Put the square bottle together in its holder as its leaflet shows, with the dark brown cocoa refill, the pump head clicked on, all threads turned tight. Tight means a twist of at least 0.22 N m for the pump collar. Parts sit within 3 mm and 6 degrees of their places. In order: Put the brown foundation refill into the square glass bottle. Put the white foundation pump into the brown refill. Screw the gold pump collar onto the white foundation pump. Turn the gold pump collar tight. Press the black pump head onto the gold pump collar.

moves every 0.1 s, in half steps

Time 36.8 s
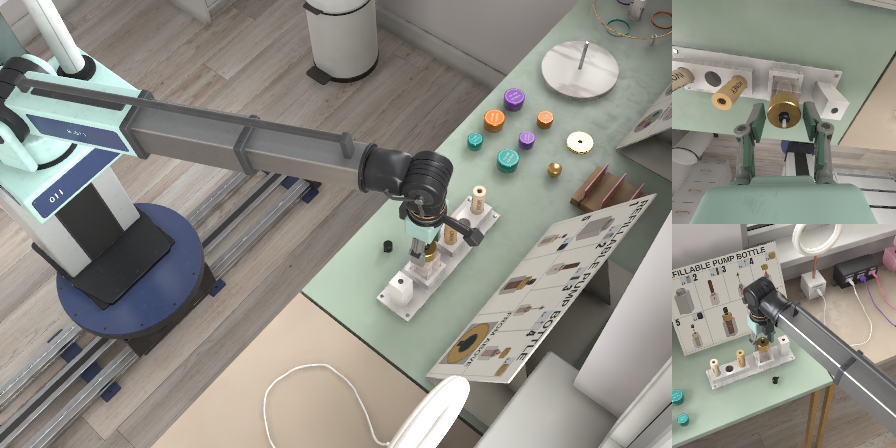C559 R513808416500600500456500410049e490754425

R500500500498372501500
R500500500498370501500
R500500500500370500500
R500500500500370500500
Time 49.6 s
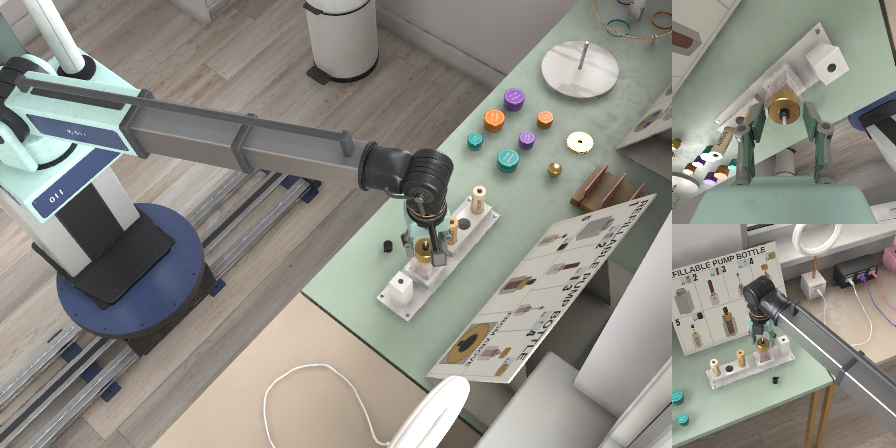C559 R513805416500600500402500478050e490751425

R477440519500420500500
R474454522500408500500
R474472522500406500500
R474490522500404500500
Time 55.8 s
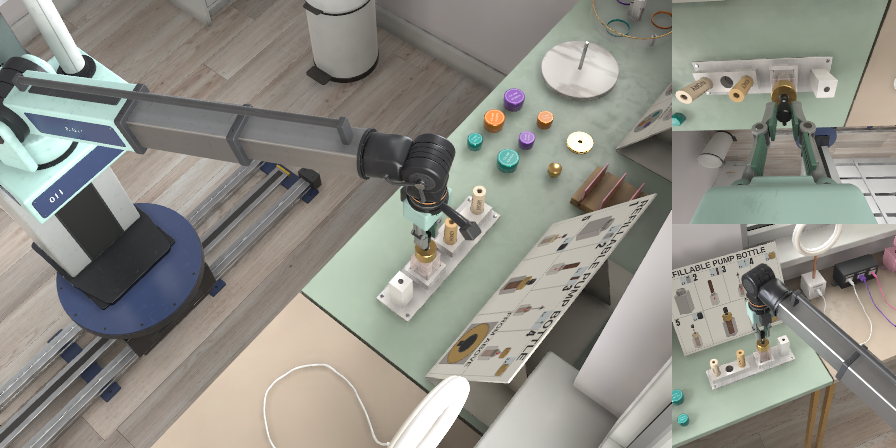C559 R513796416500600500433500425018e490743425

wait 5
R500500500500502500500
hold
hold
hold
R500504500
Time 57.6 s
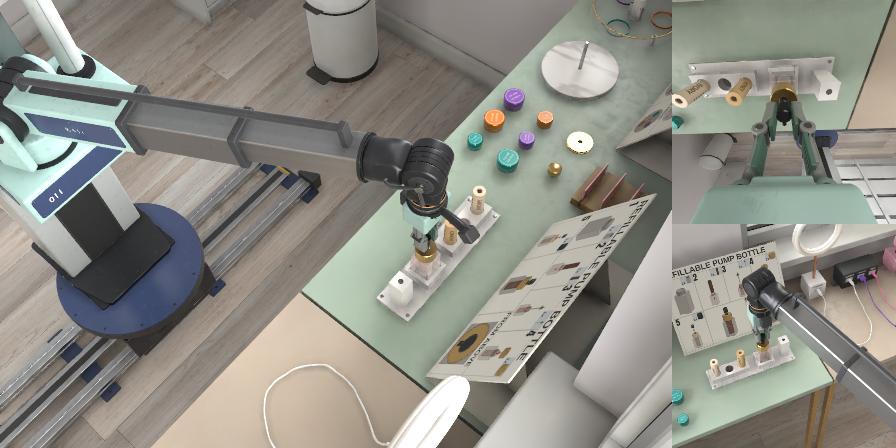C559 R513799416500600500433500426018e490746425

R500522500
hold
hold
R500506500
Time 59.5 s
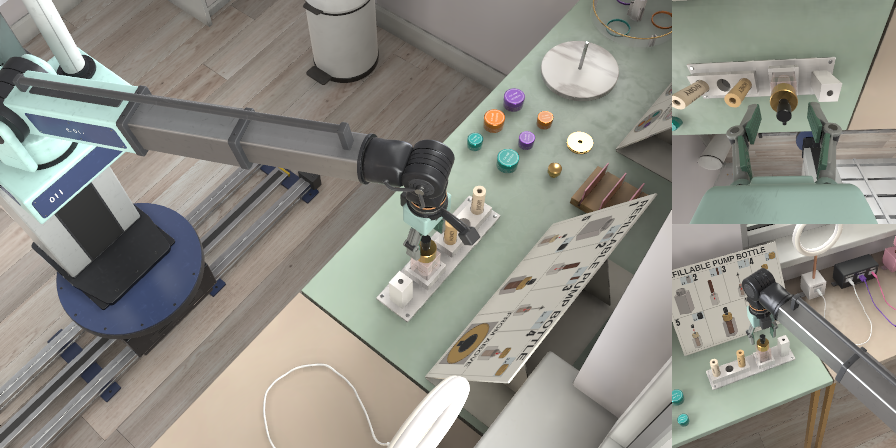C559 R513800416500600500433500426061e490747425

hold
R500488500
R500468500
R494440507
R482418515
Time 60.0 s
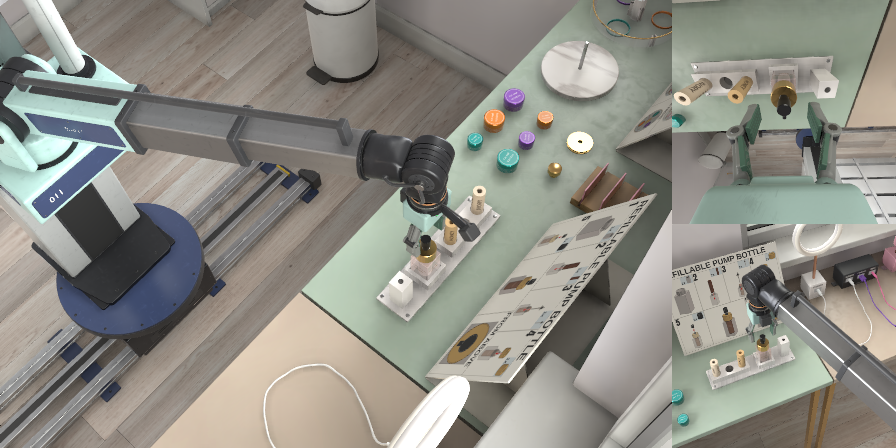C559 R513796416500600500433500426061e490743425

R463412533
R442424551
R430444564
R427462567
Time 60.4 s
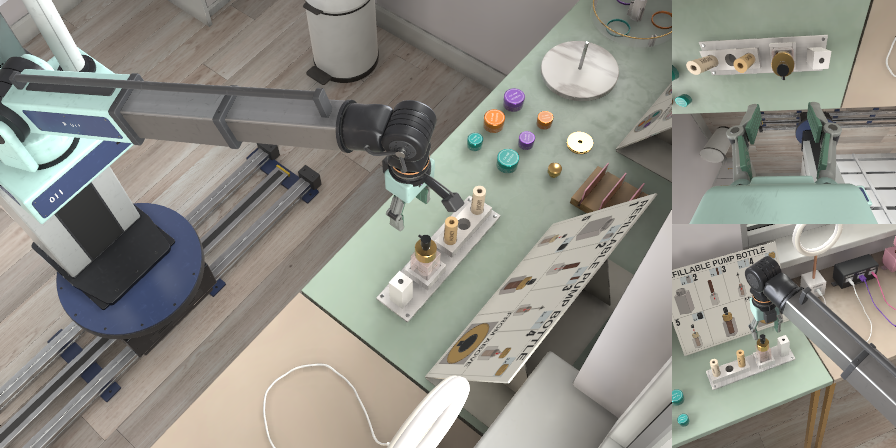C559 R505782424500600500433500426061e482731432

R437472560
R451482546
R470488528
hold
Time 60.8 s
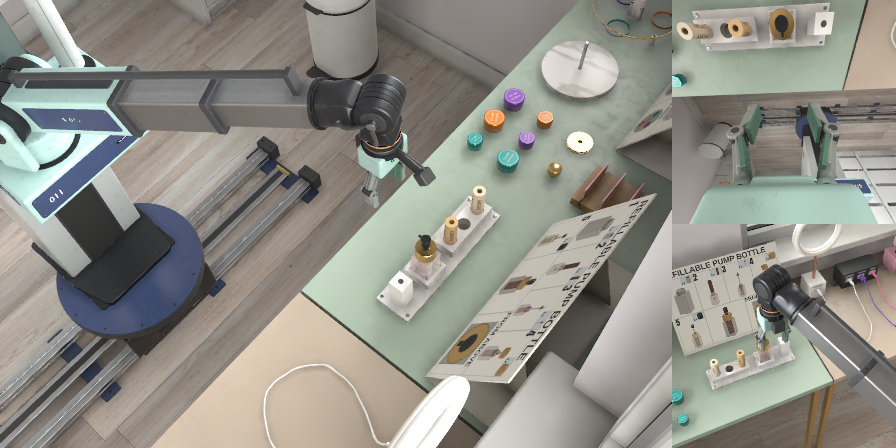C559 R495778432500600500433500426061e472728440

R495498504
hold
hold
hold
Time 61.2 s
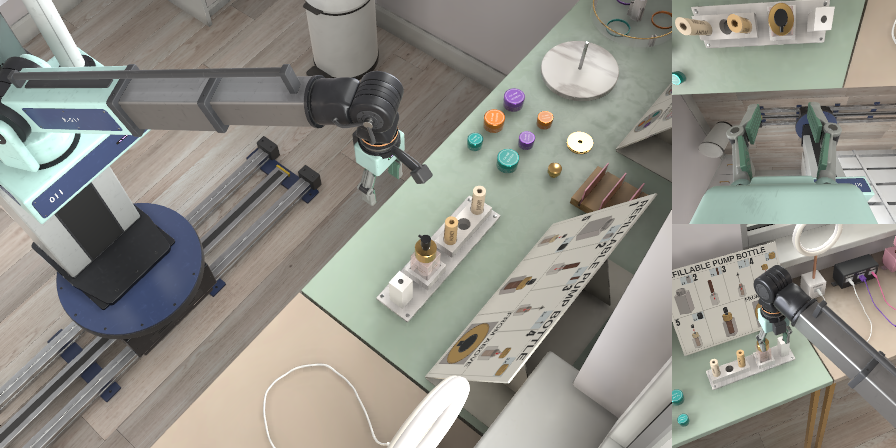C559 R494778433500600500433500426061e472728440

hold
hold
hold
hold
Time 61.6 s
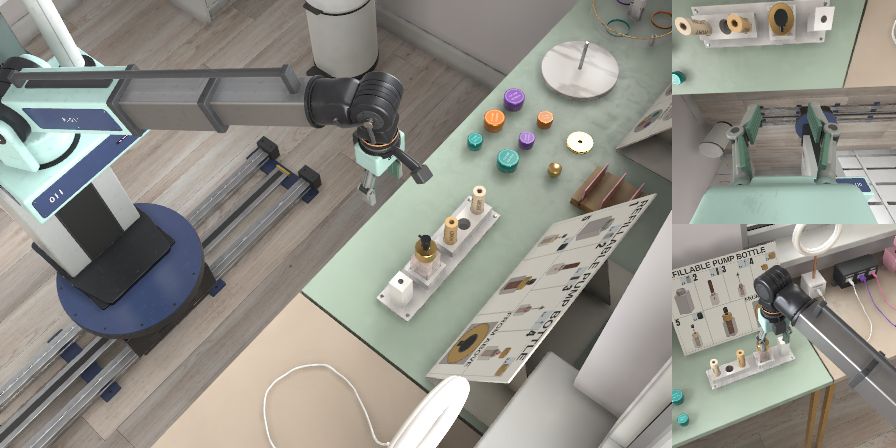C559 R494778433500600500433500426061e472728440

done
